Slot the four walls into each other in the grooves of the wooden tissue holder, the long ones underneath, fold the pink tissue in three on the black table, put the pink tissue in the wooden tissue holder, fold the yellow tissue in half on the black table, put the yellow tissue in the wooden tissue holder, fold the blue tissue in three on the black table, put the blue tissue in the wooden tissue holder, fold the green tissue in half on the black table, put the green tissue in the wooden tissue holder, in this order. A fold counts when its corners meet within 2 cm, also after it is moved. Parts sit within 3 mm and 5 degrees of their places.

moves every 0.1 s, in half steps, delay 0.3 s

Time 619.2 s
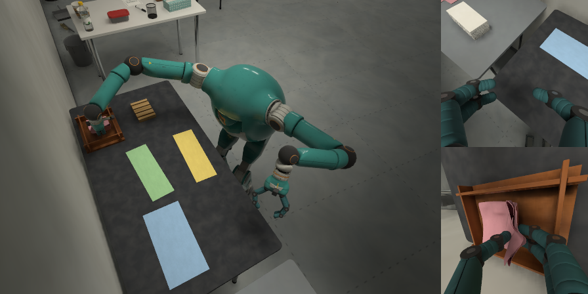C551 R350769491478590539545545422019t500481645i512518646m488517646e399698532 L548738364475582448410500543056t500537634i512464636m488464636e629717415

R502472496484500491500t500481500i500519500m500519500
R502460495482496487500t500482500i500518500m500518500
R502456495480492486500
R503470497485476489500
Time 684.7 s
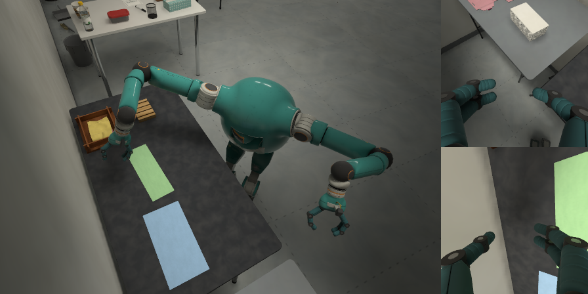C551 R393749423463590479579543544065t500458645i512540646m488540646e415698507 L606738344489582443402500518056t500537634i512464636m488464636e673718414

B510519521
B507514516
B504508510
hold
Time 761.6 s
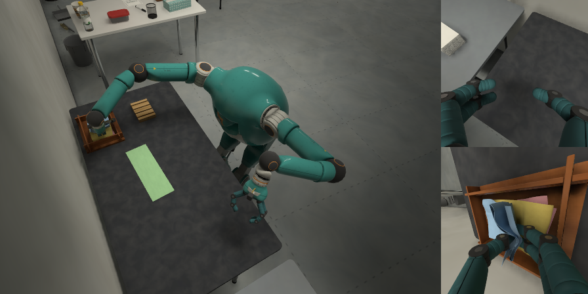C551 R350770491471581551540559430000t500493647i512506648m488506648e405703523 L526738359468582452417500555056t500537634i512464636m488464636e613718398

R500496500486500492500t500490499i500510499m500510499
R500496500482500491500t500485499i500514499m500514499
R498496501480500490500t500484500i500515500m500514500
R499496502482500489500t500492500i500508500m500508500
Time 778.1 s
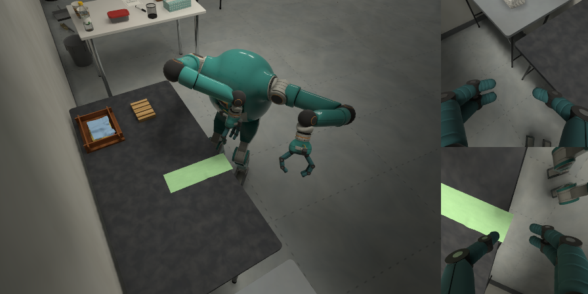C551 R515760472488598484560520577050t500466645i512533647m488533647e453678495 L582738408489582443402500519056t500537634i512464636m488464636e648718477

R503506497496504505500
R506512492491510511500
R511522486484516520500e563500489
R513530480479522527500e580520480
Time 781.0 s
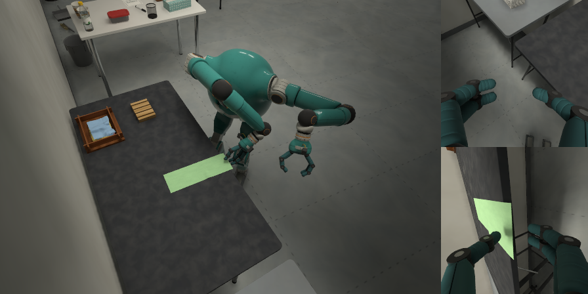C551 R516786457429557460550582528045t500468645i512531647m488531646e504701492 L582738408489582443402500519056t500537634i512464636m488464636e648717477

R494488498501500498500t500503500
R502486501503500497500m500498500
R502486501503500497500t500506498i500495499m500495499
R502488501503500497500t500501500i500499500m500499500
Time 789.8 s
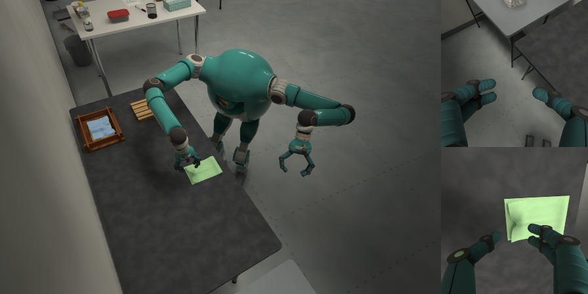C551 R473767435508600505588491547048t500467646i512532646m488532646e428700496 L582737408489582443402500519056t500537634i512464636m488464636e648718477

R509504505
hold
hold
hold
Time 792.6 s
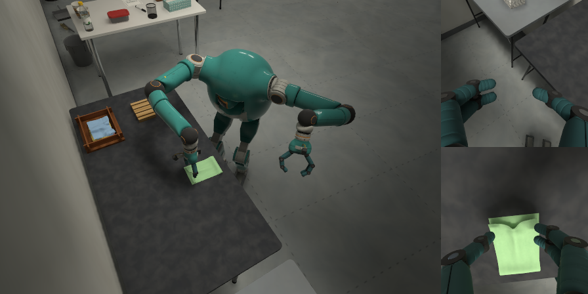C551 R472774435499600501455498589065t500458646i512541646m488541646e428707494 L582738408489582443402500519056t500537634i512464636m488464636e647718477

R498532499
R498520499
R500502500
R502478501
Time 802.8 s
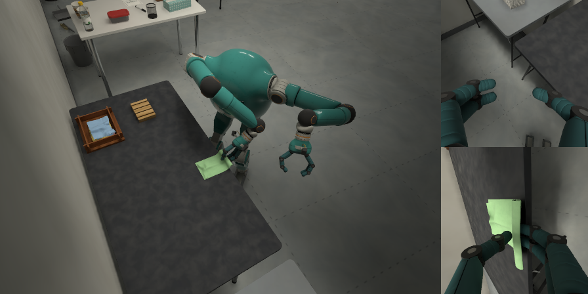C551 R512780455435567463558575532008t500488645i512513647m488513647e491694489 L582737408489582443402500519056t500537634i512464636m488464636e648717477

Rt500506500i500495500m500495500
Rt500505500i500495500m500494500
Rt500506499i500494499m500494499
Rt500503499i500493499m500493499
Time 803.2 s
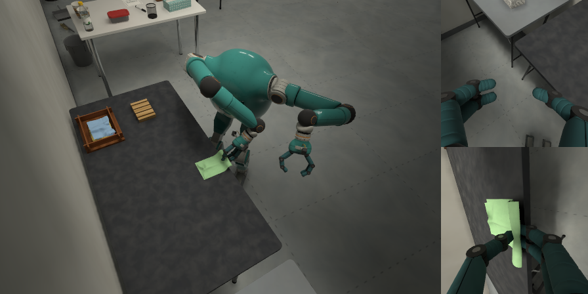C551 R512780455435567463558574532000t500493646i512507647m488507647e491694489 L582738408489582443402500519056t500537634i512464636m488464636e648717477

Rt500508496i500494497m500493497
R496492499t500514493i500490495m500489495
R491478495t500518491i500488494m500487493
R483460492
R476446488
R472436487501502498500
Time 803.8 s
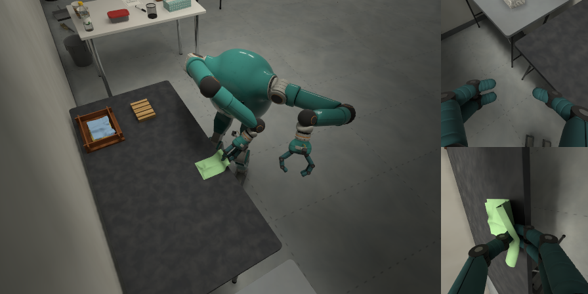C551 R511778455435567463558574532000t500493647i512505647m488506648e490692489 L582738408489582443402500519056t500537634i512464636m488464636e648717477

R470432489501506496500
R469430493502514491500
R467424499505526484500
R466420504506534479500
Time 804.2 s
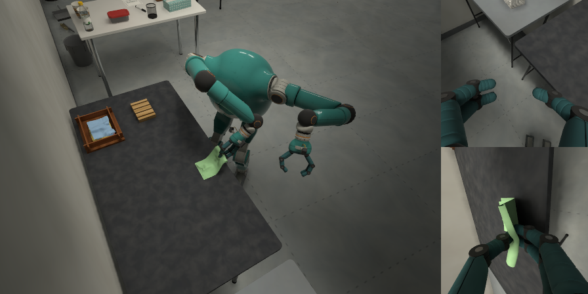C551 R506767452436568464559574532000t500494647i512505647m488506648e482683491 L582738408489582443402500519056t500537634i512464636m488464636e648717477

R467422506506538477500
R467426509506536477500
R470430509508534478500
R474440507507530482500
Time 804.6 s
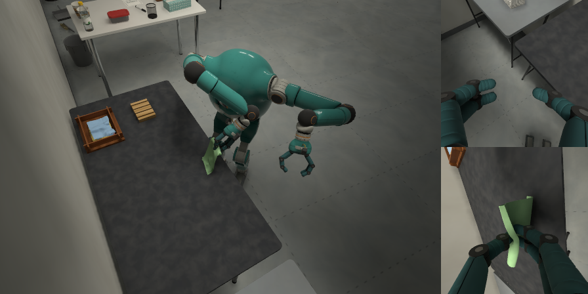C551 R499750453439576479573565521000t500494647i512505647m488506648e470675494 L582738408489582443402500519056t500537634i512464636m488464636e648717477

R481458505504524485500
R488474503502514491500
hold
hold
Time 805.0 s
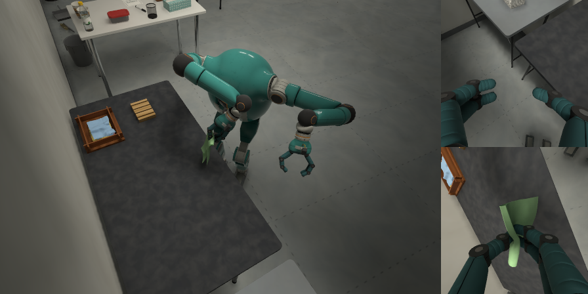C551 R493737455448585496585552504000t500494647i512505647m488506648e461671497 L582738408489582443402500519056t500537634i512464636m488464636e648717477

hold
hold
hold
R481498508500504500500
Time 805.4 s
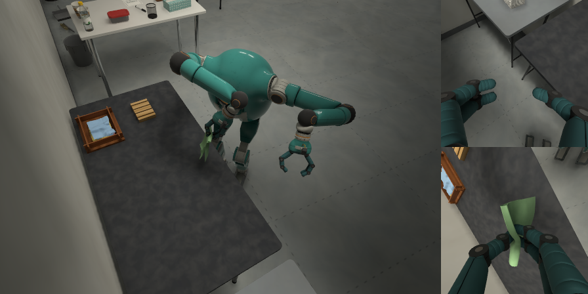C551 R492735455450587499587550501000t500494647i512505647m488506648e460671498 L582738408489582443402500519056t500537634i512464636m488464636e648717477

R456496516502510501500
R425494527502516501500e440484526
R400494535502520501500
R385494541500524503500
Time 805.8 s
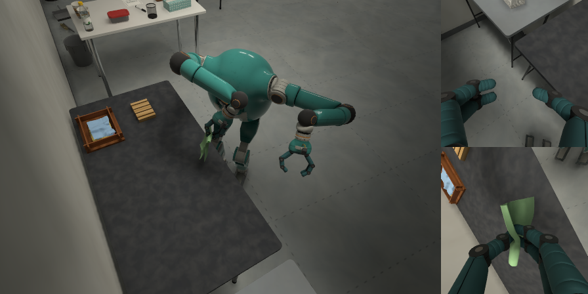C551 R489735456450587500587550499000t500494647i512505647m488506648e456670499 L582738408489582443402500519056t500537634i512464636m488464636e648717477

R378494543502524504500
R375492543503524503500
R375492543503524503500
R377492545503526503500e423504561
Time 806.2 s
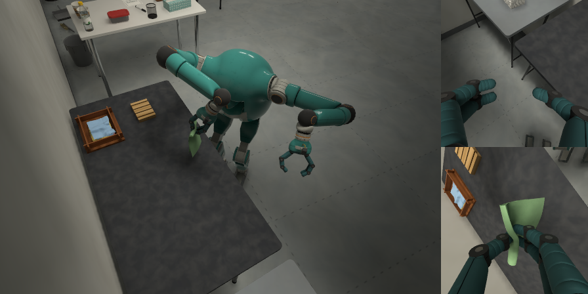C551 R468733464449586508585552487000t500494647i512505647m488506648e438668508 L582737408489582443402500519056t500537634i512464636m488464636e648717477

R378492543503526503500e430506565
R378490543502524504500e435512565
R375492543502524504500e437518565
R375494543502524504500e441522563
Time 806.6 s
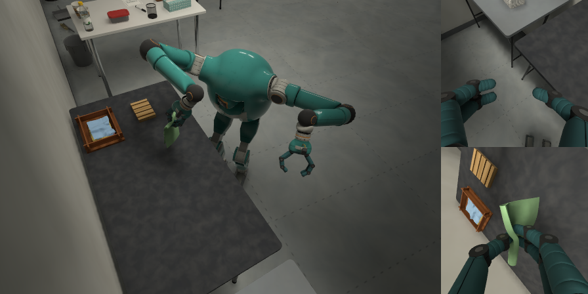C551 R441731474450585519580553472000t500494647i512505647m488506648e421669521 L582737408489582443402500519056t500537634i512464636m488464636e648717477

R375496543502524504500e448524561
R375498543502524504500e456526557
R378500543502524504500e463526552
R378500543502524504500e468528546
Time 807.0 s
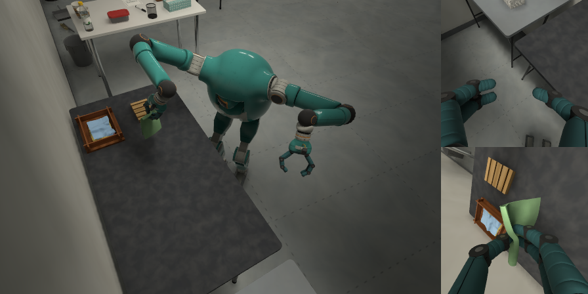C551 R415730483453583529573555459000t500494647i512505647m488506648e408673535 L582737408489582443402500519056t500537634i512464636m488464636e648717477

R375502543502524504500e473526540
R374506545502524504500e477526532
R375506543502524504500e481524523
R375508543502524504500e487520513
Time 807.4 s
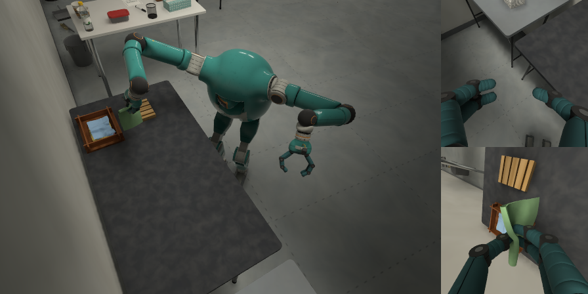C551 R388729493457582538563557448000t500494647i512505647m488506648e400679546 L582738408489582443402500519056t500537634i512464636m488464636e648718477

R377508542502524504500
R381506540502522504500
R390506538502520504500
R415504529501516506500
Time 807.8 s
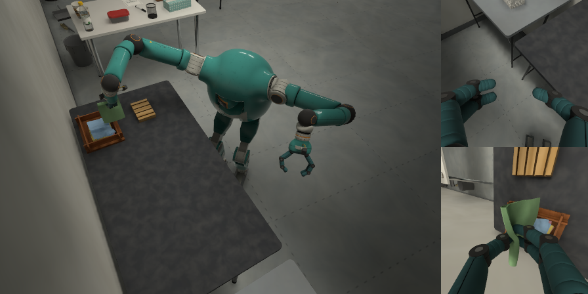C551 R362731503464580547551559438000t500494647i512505647m488506648e397684549 L582738408489582443402500519056t500537634i512464636m488464636e648717477

R442504518501510506500
R471502505500504503500
R491500498
hold
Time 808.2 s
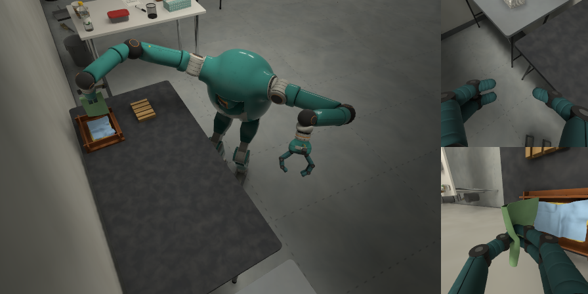C551 R341732511469579553540561432000t500494647i512505647m488506648e397687544 L582738408489582443402500519056t500537634i512464636m488464636e648717477

hold
hold
hold
hold
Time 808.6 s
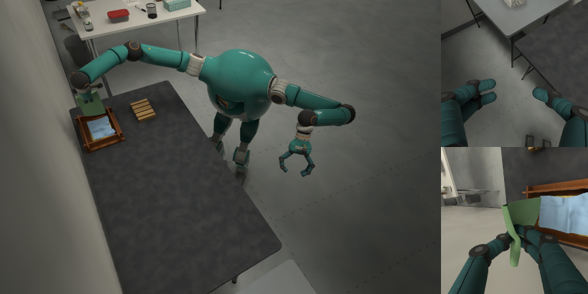C551 R339732511469579553539562432000t500494647i512505647m488506648e397688543 L582738408489582443402500519056t500537634i512464636m488464636e648717477

R500500500
hold
hold
hold
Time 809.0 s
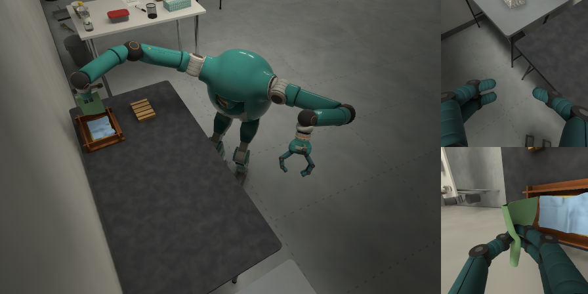C551 R339732511469579553539562432000t500494647i512505647m488506648e397688543 L582738408489582443402500519056t500537634i512464636m488464636e648717477

R489504517
R478506534
R470510547
R467512551
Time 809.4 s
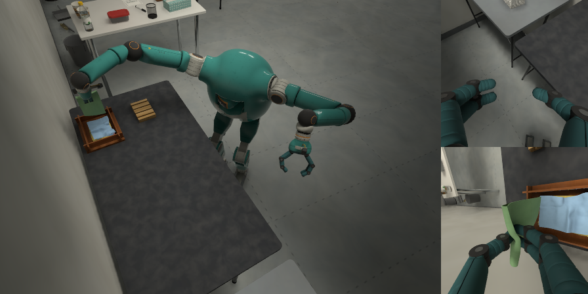C551 R339732511469579553539562432000t500494647i512505647m488506648e397688544 L582738408489582443402500519056t500537634i512464636m488464636e648717477

R473524540503500503500
R485534522507500503500
R507534488509500505500
R523528459506500505500
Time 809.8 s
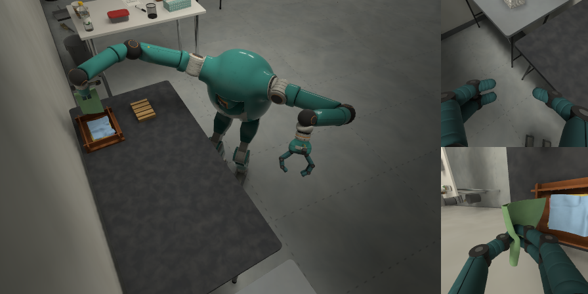C551 R332734521469579553539562432000t500494647i512505647m488506648e394690551 L582737408489582443402500519056t500537634i512464636m488464636e648717477

R531524445505500504500
R532524444506500502500
R531526445506500502500
R530530447503500503500
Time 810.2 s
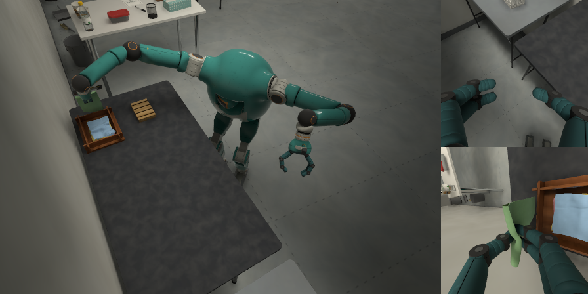C551 R334741517467575557537566435000t500494647i512505647m488506648e395692545 L582738408489582443402500519056t500537634i512464636m488464636e648717477

R529534449502500501500
R528538453
R525542456498500499500
R523546459494500498500
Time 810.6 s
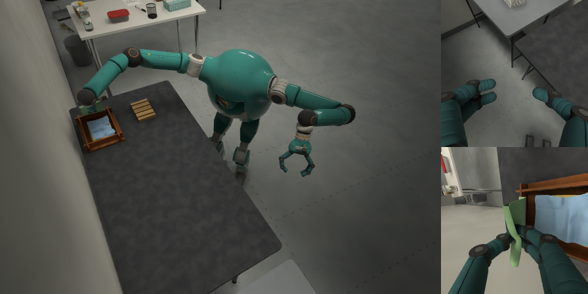C551 R341747506465572560536569438000t500494647i512505647m488506648e397694535 L582738408489582443402500519056t500537634i512464636m488464636e648717477

R519544467493500497500
R514542476491500495500
R512540479489500494500
R509538482489500494500
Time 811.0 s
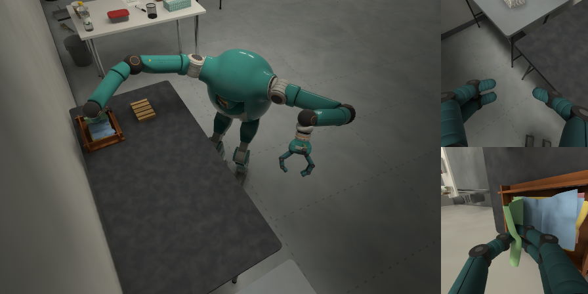C551 R346757497466574559537568436000t500494647i512505647m488506648e399698528 L582738408489582443402500519056t500537634i512464636m488464636e648717477

R508536483491500495500
R507532485491500495500
R503520493
hold
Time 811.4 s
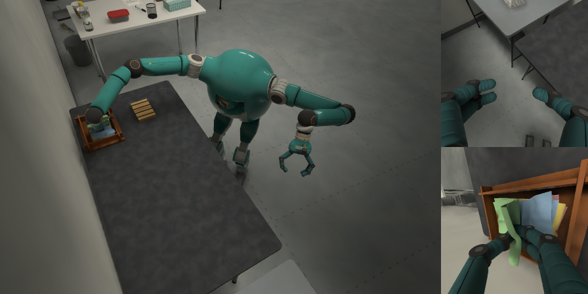C551 R349765492469579553539562432000t500494647i512505647m488506648e399702527 L582738408489582443402500519056t500537634i512464636m488464636e648717477

R500500500
hold
hold
R503500497497500497500
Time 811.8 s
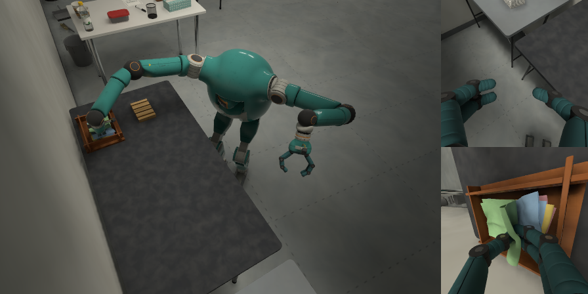C551 R349769491470581551540559430000t500494647i512505647m488506648e398703527 L582738408489582443402500519056t500537634i512464636m488464636e648717477

R503500493494500495500
R503498493493500497500t500512494i500492496m500490495
R503498497493500497500t500500497i500503498m500501497
R500498500489500494500t500488499i500512500m500511499
R499496502486500492500t500485499i500515500m500513499
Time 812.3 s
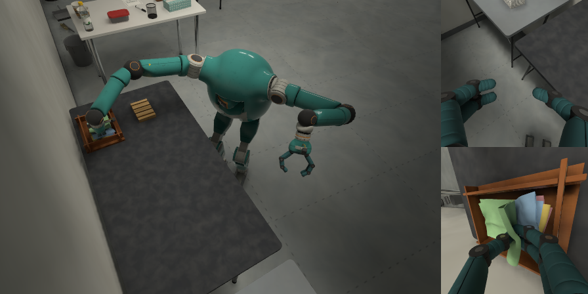C551 R350769490472583548542556428000t500494647i512505647m488507648e398702528 L582738408489582443402500519056t500537634i512464636m488464636e648717477

R500496500485500490500t500485500i500513500m500513500
R500496500482500491500t500493500i500507500m500507500
R499496502486500492500i500502500m500503500
R500498500489500494500t500498500i500503500m500503500
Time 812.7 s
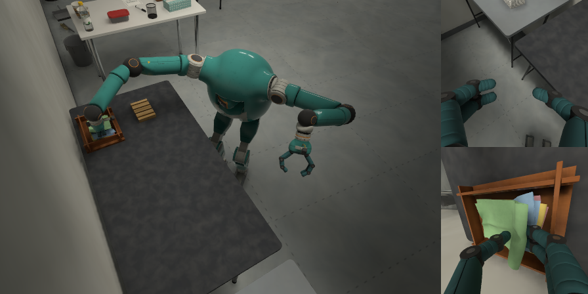C551 R350769490477589540544546423020t500481645i512518647m488518646e396701532 L582737408489582443402500519056t500537634i512464636m488464636e648717477

R501490498489500494500t500490500i500511500m500511500
R501476498486500492500t500482500i500519500m500519500
R503462497480498489500t500475500i500525500m500524500
R504456495477494487500t500480500i500520500m500520500
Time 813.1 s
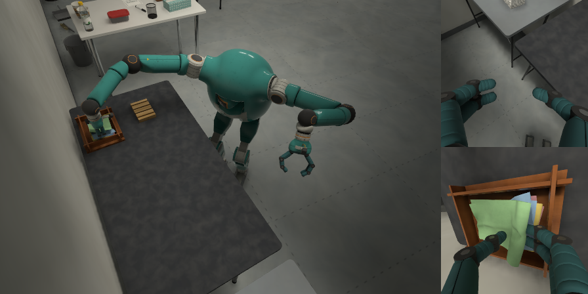C551 R350768489482593532546536419030t500476645i512523646m488523646e395700537 L582738408489582443402500519056t500537634i512464636m488464636e648717477

R501464498484480487500
R497482503492462491500
R497494507496444492500
R495496509498432490500
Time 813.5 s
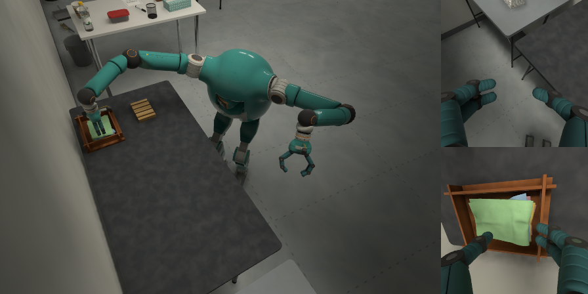C551 R351760488489598518554521419078t500451645i512547647m488547647e393697544 L582737408489582443402500519056t500537634i512464636m488464636e648717477

R494494511498426490500
R494494511496424492500e496496527
R494496511496424492500e497496523
R494494511498426490500e499500520
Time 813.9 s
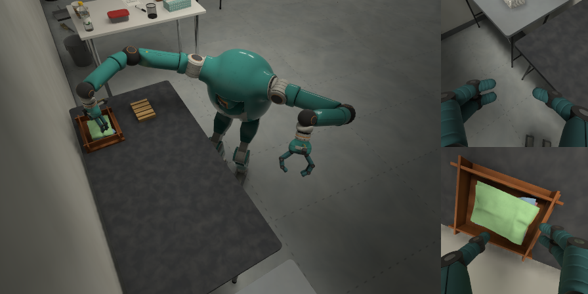C551 R350758490490599510587514452081t500450645i512549647m488549646e392698550 L582738408489582443402500519056t500537634i512464636m488464636e648717477

R494494511498426490500e497504513
R492494509496426492500e497504510
R494496508496434492500e499500504
R495496506498446493500e500502500
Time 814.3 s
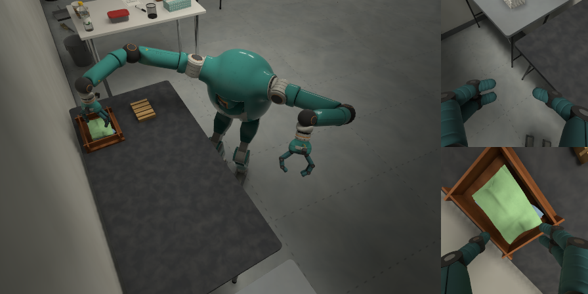C551 R349757492495600504600505504082t500450645i512549647m488549646e391697554 L582738408489582443402500519056t500537634i512464636m488464636e648717477

R497496503498458496500
R499500504500472497500
R499500504500486497500
R499500502500494500500
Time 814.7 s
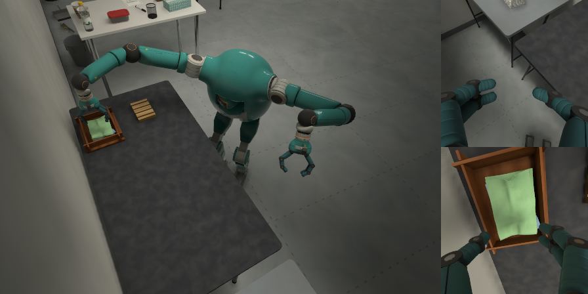C551 R348756493500600500590500544082t500450645i512549647m488549646e391698555 L582738408489582443402500519056t500537634i512464636m488464636e648717477

hold
hold
hold
hold
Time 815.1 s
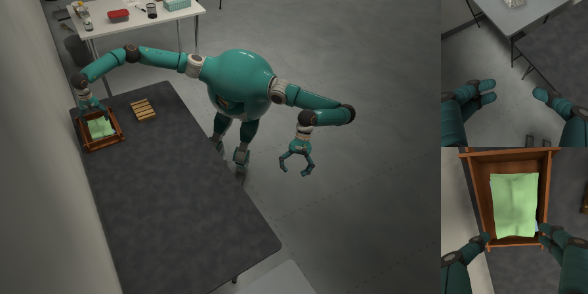C551 R348756494501600500586499550082t500450645i512549647m488549646e391698555 L582738408489582443402500519056t500537634i512464636m488464636e648717477

hold
R506514492
R514530483
R518542478
R518546478
R514544486
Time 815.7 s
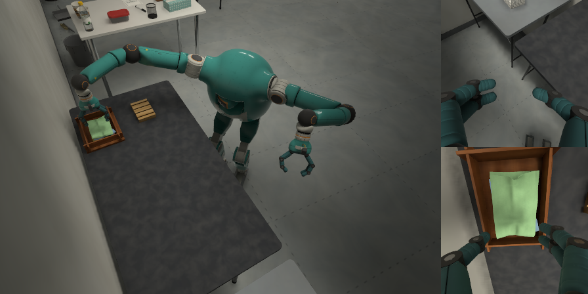C551 R349759492501600500587499550082t500450645i512549647m488549646e391699554 L582737408489582443402500519056t500537634i512464636m488464636e648717477

R506538492
R503536497
R500536500
R500534500
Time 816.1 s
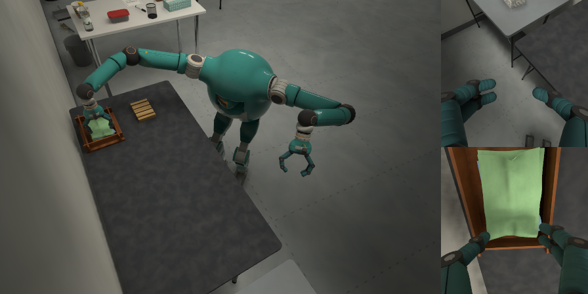C551 R352768489501600500587499550082t500450645i512549647m488549646e391701552 L582738408489582443402500519056t500537634i512464636m488464636e648717477

R498528499
R500518500
R500506500
hold
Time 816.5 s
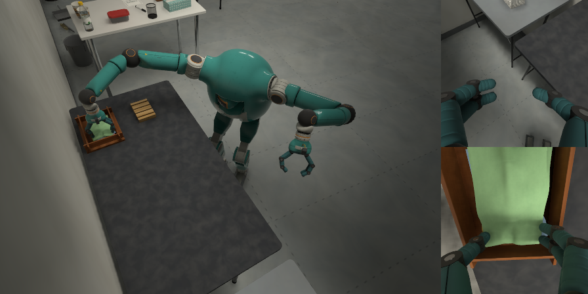C551 R352776489501600500586499550082t500450645i512549647m488549646e390703552 L582737408489582443402500519056t500537634i512464636m488464636e648717477

R500496500
R499482502
R497464503
R499444504
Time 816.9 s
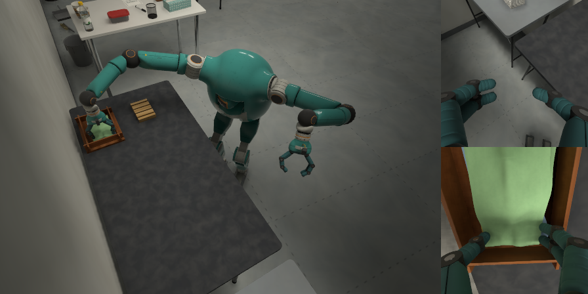C551 R352776489501600500587499550082t500450645i512549647m488549646e390704552 L582738408489582443402500519056t500537634i512464636m488464636e648717477

R499434507500502500500
R503434515497506507500
R507442526495512516500
R512454533494516521500
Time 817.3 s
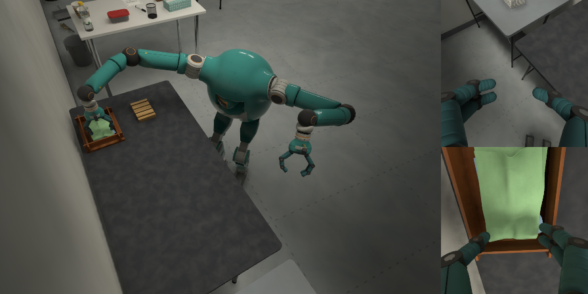C551 R352766489501600500587500550082t500450645i512549647m488549646e391701553 L582738408489582443402500519056t500537634i512464636m488464636e648717477

R514468534491518524500
R514474534490518525500
R512474536490520525500
R514474534490520525500
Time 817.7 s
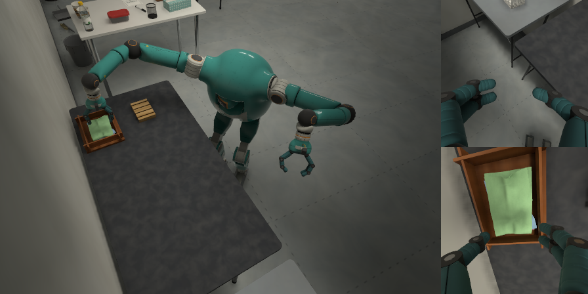C551 R353755496485599495590515540082t500450645i512549647m488549646e391698568 L582738408489582443402500519056t500537634i512464636m488464636e648717477

R514476534491518524500
R512480527492514519500
R508486519494510513500
R504494508498506506500
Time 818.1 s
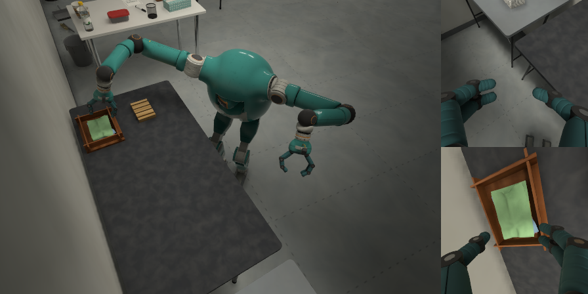C551 R356749503465593491590536526082t500450645i512549647m488549646e393700581 L582738408489582443402500519056t500537634i512464636m488464636e648717477

R500498503
hold
hold
hold
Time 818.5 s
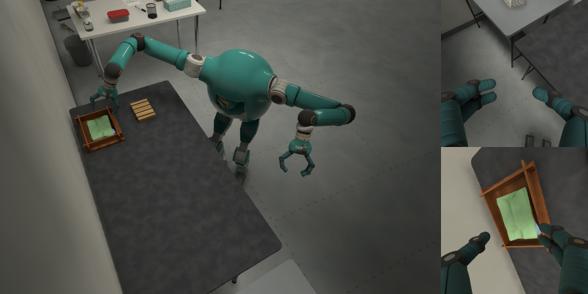C551 R357747505459591490588542520082t500450645i512549647m488549646e393700585 L582738408489582443402500519056t500537634i512464636m488464636e648717477

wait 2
R515498494499494502500t500493500i500508500m500507500
R533494485497484503500t500485500i500514500m500514500
R557488474497474503500
R577484465496464505500t500492500
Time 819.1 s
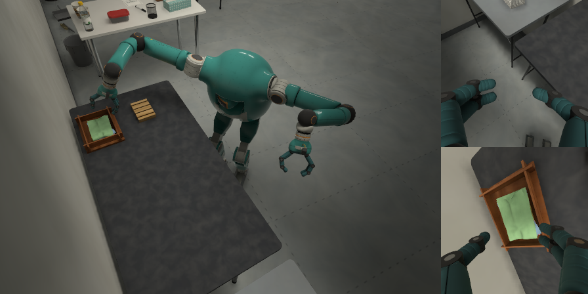C551 R358747505459591490588542521084t500449645i512550647m488550647e393700585 L582738408489582443402500519056t500537634i512464636m488464636e648717477

R591480457495458506500
R596478454495454506500
R600478452496452505500i500501500
R600480452496452505500
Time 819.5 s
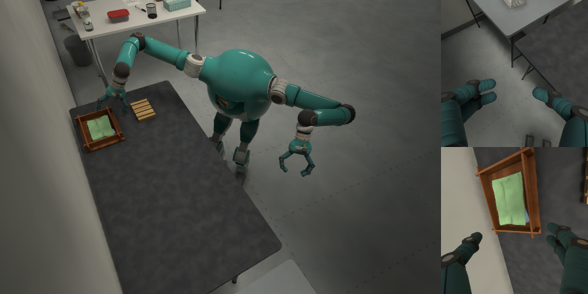C551 R373744497460589477579546541109t500436646i512562647m488562647e394700586 L582738408489582443402500519056t500537634i512464636m488464636e648717477

R600480452495454506500
R597478452495454506500
R593480454496456505500
R584482460496460505500
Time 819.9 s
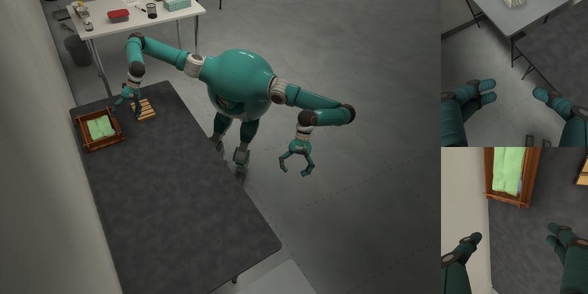C551 R394740487467586462558551564110t500436646i512563647m488562647e393698581 L582738408489582443402500519056t500537634i512464636m488464636e648717477

R563486469496468502500e503484474
R543490478497478500500
R523494488497488500500
R508500496
